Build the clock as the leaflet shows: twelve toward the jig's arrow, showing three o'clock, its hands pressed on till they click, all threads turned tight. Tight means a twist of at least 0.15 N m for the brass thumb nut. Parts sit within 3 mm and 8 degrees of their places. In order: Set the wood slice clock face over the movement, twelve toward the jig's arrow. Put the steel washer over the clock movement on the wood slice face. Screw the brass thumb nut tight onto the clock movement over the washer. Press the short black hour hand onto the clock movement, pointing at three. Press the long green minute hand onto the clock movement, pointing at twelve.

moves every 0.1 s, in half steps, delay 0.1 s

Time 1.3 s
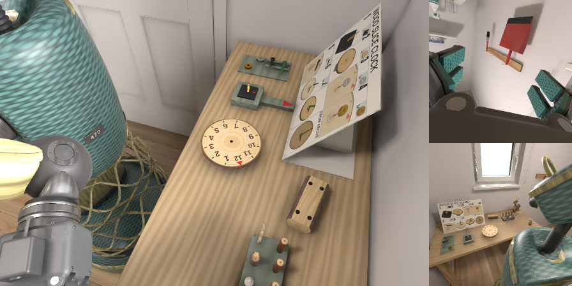C554 R458581244521507403597491521112e352512259

hold
B499500503
B496500510
B491500521
R501498504 B487500532
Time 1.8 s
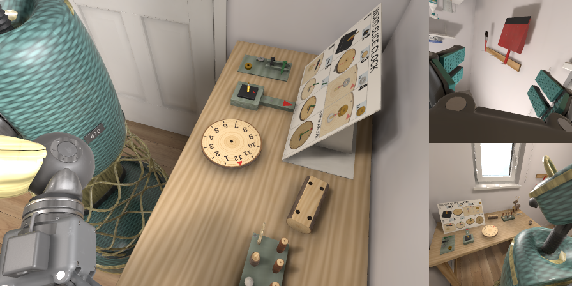C554 R460581246523507403597491523112e353512260

R501498504 B483499542
B479499551
R501500501 B476499558
R500498503 B473498564
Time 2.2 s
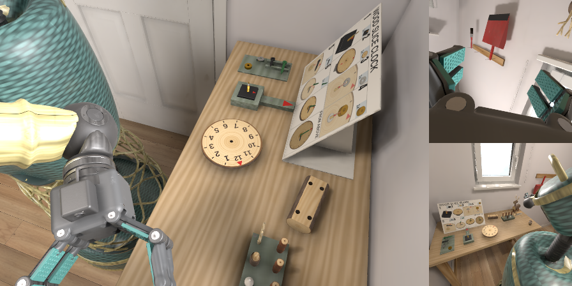C554 R472581263536507407593491535112e364512262

B471498571
B469498574
R501500501 B467498578
B466497580
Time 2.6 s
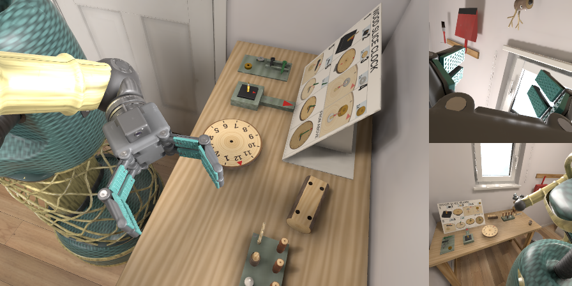C554 R487581293555507417583491554112e381512269

B467497580
B467497578
B468498575
B470498571
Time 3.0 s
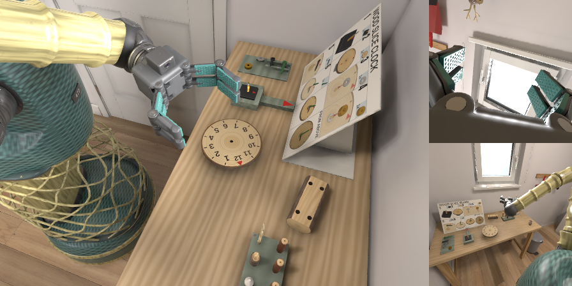C554 R495581331573507432568491573112e399512281

B472498567
R500500500 B475498560
B478498552
B482499543
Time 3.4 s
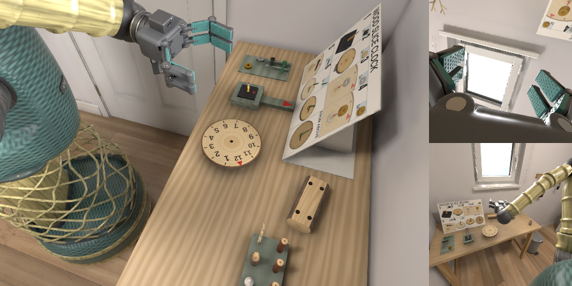C554 R495581358584507446554491584112e410512294

B486499534
R500502497 B490499525
B494499515
R500500497
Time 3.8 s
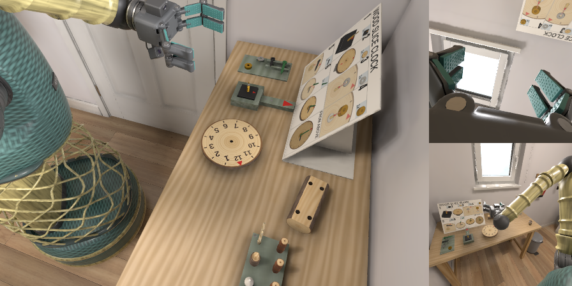C554 R493581375590507456544491589112e415512302

hold
hold
hold
R495522513485502511460 B500500500
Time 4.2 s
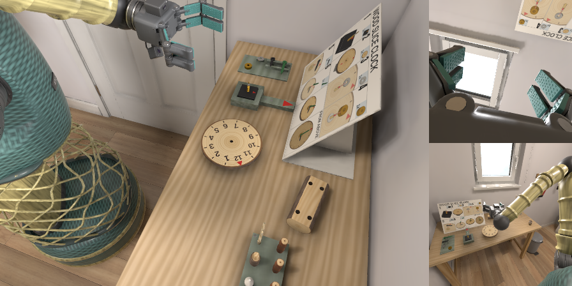C554 R493581375590507457544491589112e415512302

R492548527471504524460
R491570544458506537460
R488582549450508544467
R485590552447506549500
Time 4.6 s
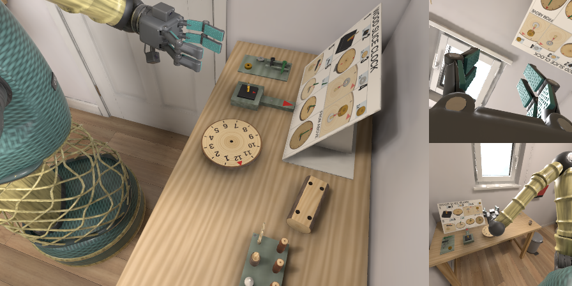C554 R491592381586514451546521586071e420509315

R485592552449504551500
R485592552450502552500
R487592550451500554500
R487592550454498556500
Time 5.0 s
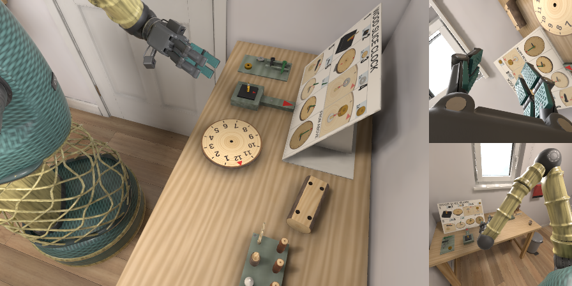C554 R488612392578523441531567567070e430509342

R487592550456496558500
R486590549458496558500
R487586548463494557500
R490568539472494546500e544546550
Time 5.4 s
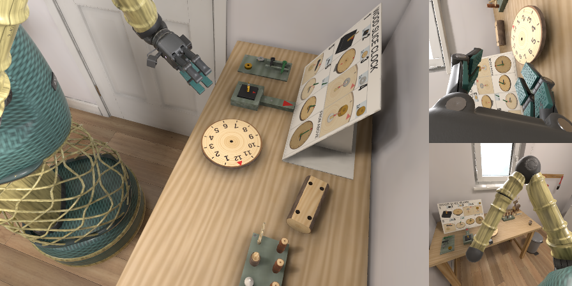C554 R485632403567533433495591540070e441517364

R491546525481496532500e531536531
R495524513491498517500
R498506504497498506500
hold
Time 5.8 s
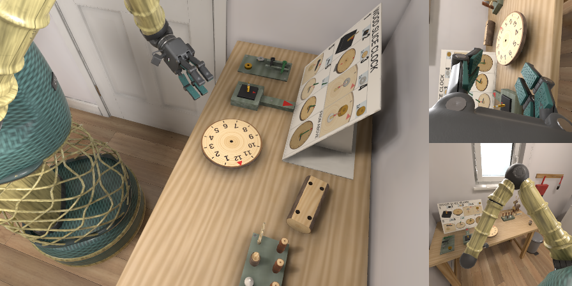C554 R483641408562537431475593528070e448525372

hold
R503516489495500494460e489498538
R506532478489502488460e482500577
R507542472484502485461e494518582
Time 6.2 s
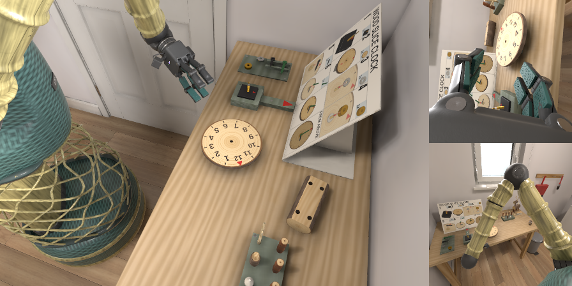C554 R484643406563534430477594525056e447525375

R508546468482502484500e509536577
R508552465482502484500e498538598
R508550465482502484500e494542604
R508544468484500485500
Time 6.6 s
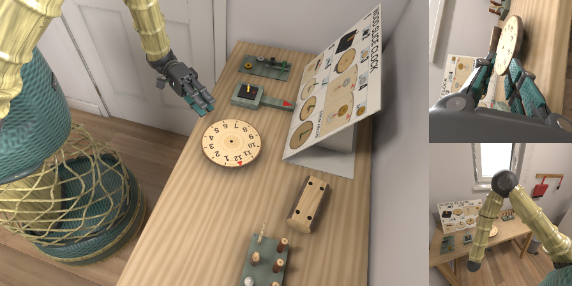C554 R486654398564517425489599513026e447531394

R511540465485500487500
R518528464490502493500
R521512470
R521502472500500500500
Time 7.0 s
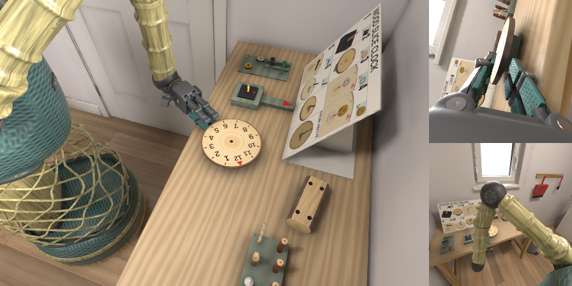C554 R489661391564505424497600504026e449541406

R519500474
R510500485
hold
R499498501
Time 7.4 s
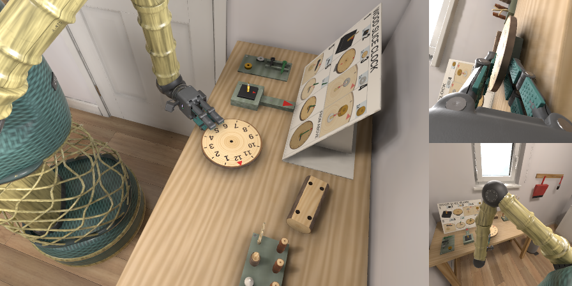C554 R492661387565505424497600504026e451541403

R500498500500500500474
hold
R500500500
hold
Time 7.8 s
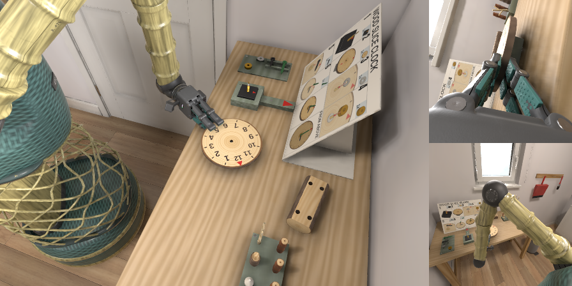C554 R492661387565505424497600504011e451541403

R499496501
R499474501
R500448503500498500500
R504436513499488499500
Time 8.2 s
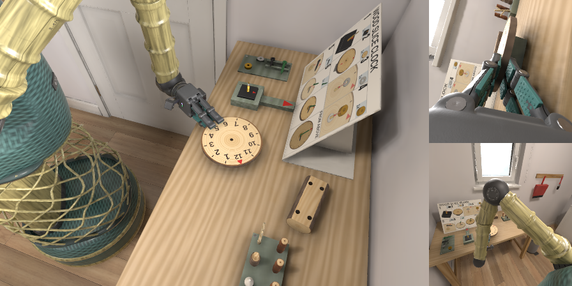C554 R492657387565505424497600504011e450539402

R506440527499478499500
R507462537499470499500
R510486540499466499500
R510502543499464499500
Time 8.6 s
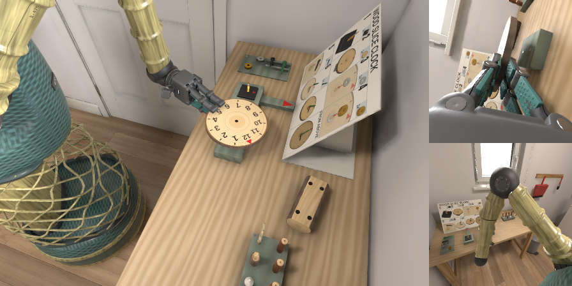C554 R494647393577505437497600503011e441528400

R510504543499464499500
R508502544499462499500
R508502544500462500500
R510502543500464500500
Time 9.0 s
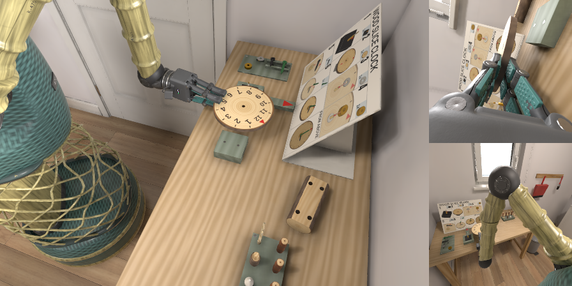C554 R496648403592504460496600502011e438527404

R508502541500464500500
R507502543500464497500
R507502543500464497500
R507502543500464500500
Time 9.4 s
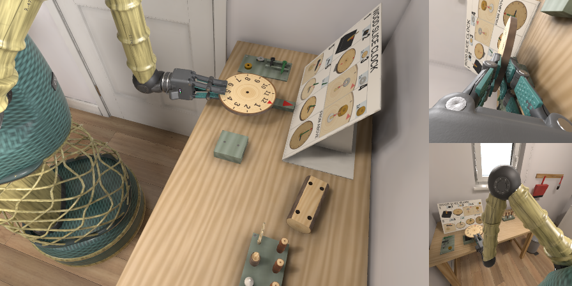C554 R498649412599504486496600501011e437527406

R508502541500464500500
R507500531499472499500
R504502521499482499500
R502500511501490499500
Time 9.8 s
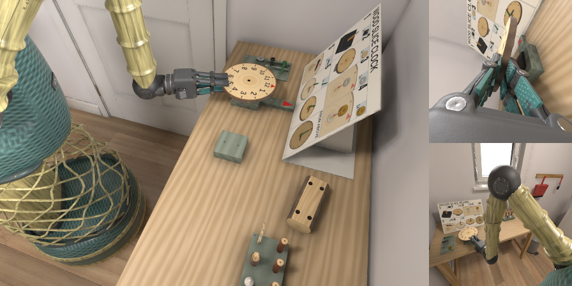C554 R499649420600504509496600499011e436527406

hold
R500500500
hold
hold
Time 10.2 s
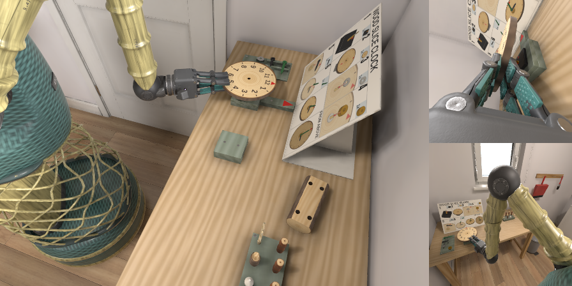C554 R499649421599504512496600500011e437527406

R501502501
R503506503
R503508503
R501510501e520510487
R500510500e529512473
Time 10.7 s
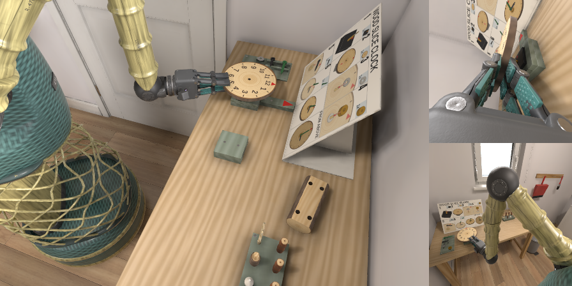C554 R500650421599504512496600500011e438528406

R500510500e529512473
R500508500e519512488
R499508501
R499510501
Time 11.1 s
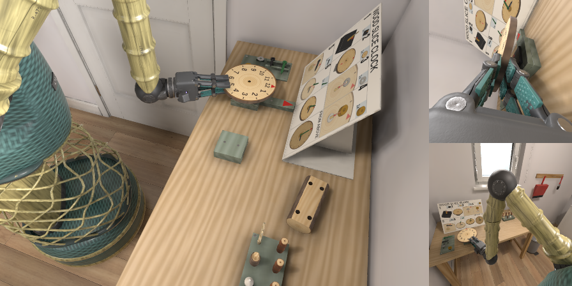C554 R500653421599504512496600500011e443531402

R500510500
R500510500
R500510500
R500510500
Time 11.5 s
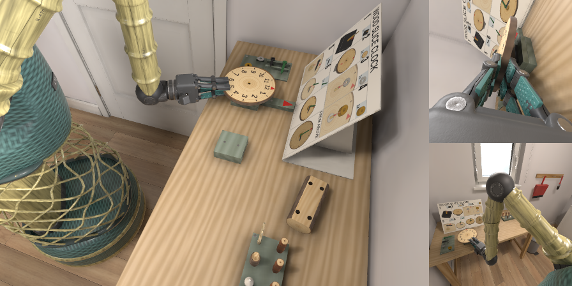C554 R500655421599504512496600500011e445533403

R500510500
R499510499
R499508499
R499508501
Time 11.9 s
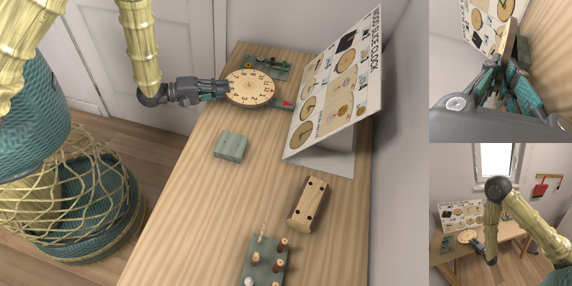C554 R500657421599504512496600500011e446535403

R499508501
R500510500
R500510500
hold
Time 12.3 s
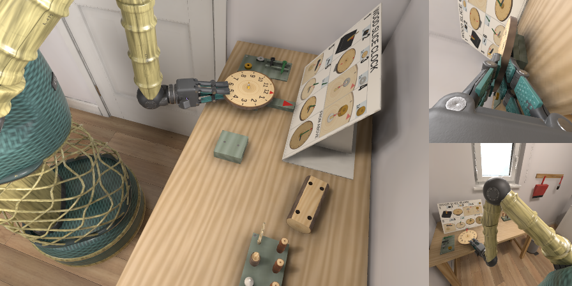C554 R500659421599504512496600500011e448538404

hold
hold
R500500500500500503510
hold
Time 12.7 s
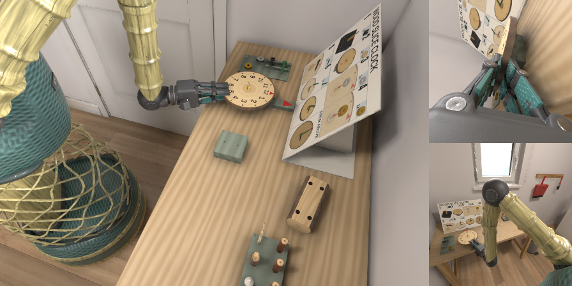C554 R500660421599503512497600500011e448539405

hold
hold
R494500500
R472500496
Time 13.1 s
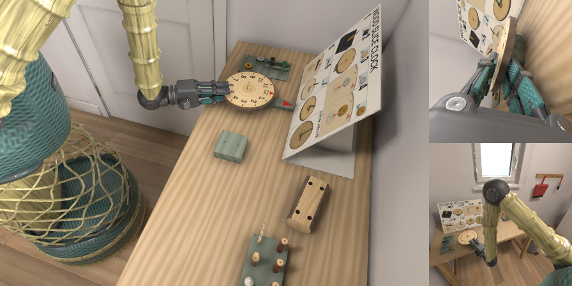C554 R500660421599504512496600500021e448538404

R452494496499502501500e488494514
R461472496491508508500e463454496
R482446498482514519500e438410460
R497430500476520530500e434390406
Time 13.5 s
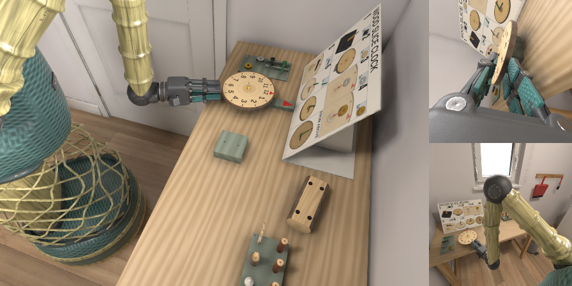C554 R492657420599509508491600496021e445534405

R501430504470526539500e424392401
R509450513467528541500e421418445
R516472523466526543500
R522490526466526543500
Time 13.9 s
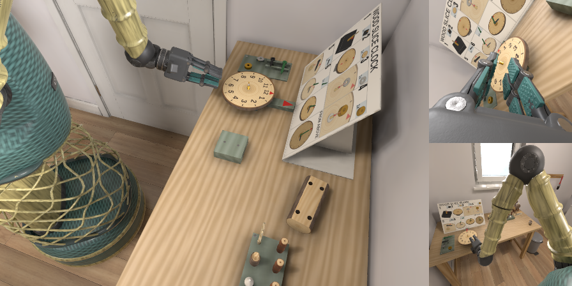C554 R493644422593535484463590479021e429513389

R527498526466526543500e487498521
R533500535465522544500e515516516
R541500544463514545517e538530511
R553500554464498547500e552538503
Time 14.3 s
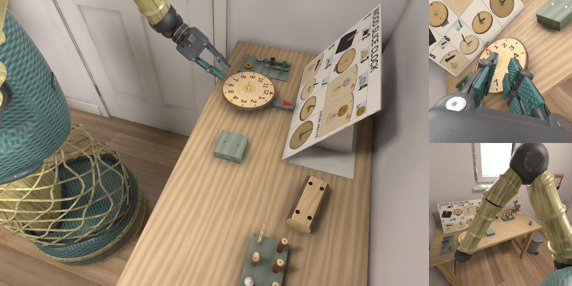C554 R500643429573554458432566467021e425512393

R563500564469484546500
R570500572476470542500
R572500575482458539500
R571498576489452535500
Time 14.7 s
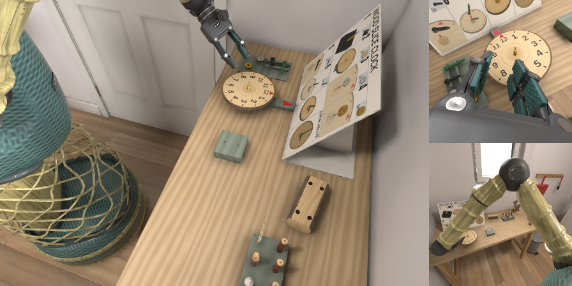C554 R513643444560566455423532445038e437521392

R571498573493448531500
R571500576495446530500
R568504573495448530500
R557522561495452530500
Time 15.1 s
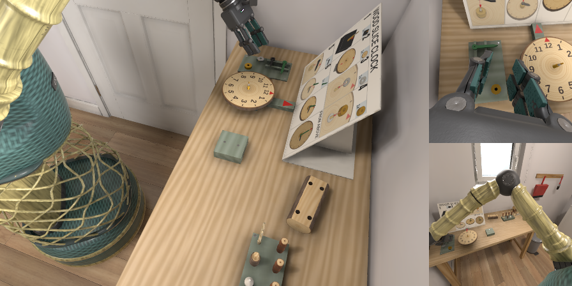C554 R529643460555578472443511418038e450531386

R544542547496456525500
R526552528498466518500
R508550512500478511500
R500530503498488504500
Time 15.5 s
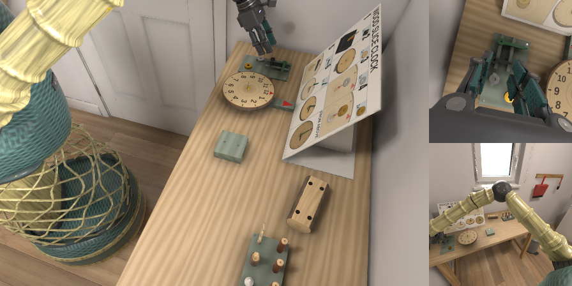C554 R537652469547587484466501406038e462545383

hold
hold
hold
R499516501e500502506
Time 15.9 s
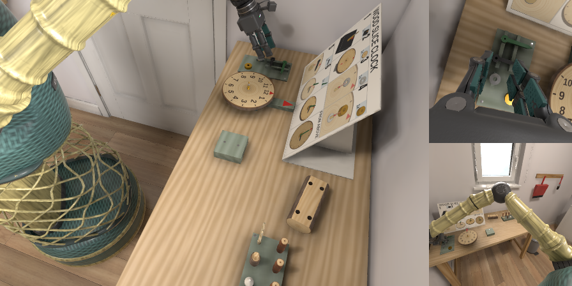C554 R537654469546587485470500405038e463547382

R497528503e502508511
R497530503501500501500e504510510
R499522501e504508504
Re503506503
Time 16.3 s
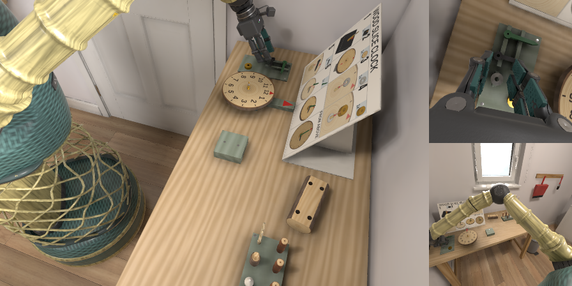C554 R536659470546588486470500405038e464549384

hold
R500498500500500500462
hold
R500500500
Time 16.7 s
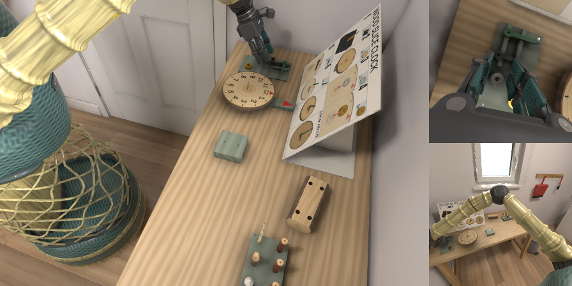C554 R536660470546588486470500405026e464549384

hold
R499496501
R500476500
R500452497
R495426488500502500500
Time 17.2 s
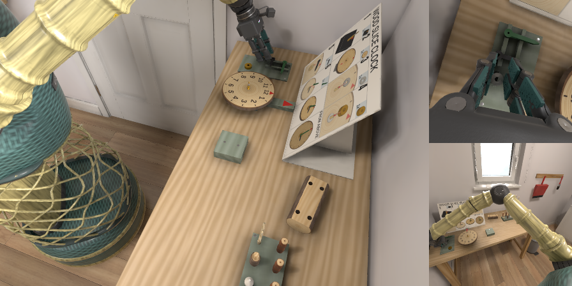C554 R536658470546588486470500405023e464548384

R490418474500506500500
R482432448500508500500
R474458426500508500500
R469480411500508500500
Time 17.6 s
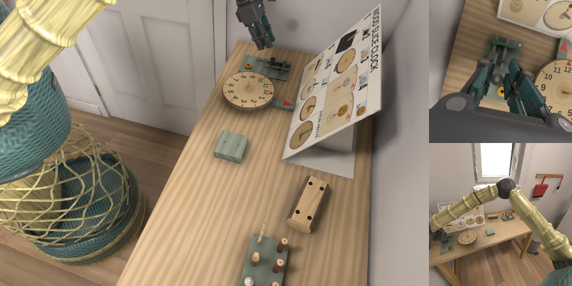C554 R534643464546588484467501406023e460540375

R468494407499508501500e478462433
R466502405499508501500
R466502405499510501500
R468502407499510501500
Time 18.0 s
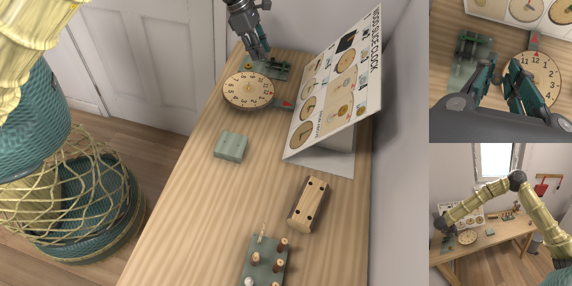C554 R528640444545587482462501408023e455531360

R469502411499508501500
R476502430499506501500
R483502453499504501500
R492502477
